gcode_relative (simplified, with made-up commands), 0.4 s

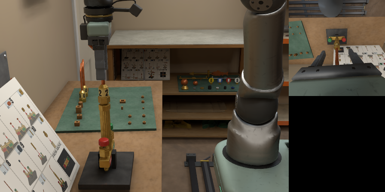R 444 101 292, 0 0 -100, -8 100 0, 76. Base. Camera 291 985 549, 5 -94 -35, -100 -5 -2

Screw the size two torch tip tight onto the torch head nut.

G91 G1 X-0.6 Y0.1 Z-0.3 A-0.1 B0.0 C37.9 S76.1
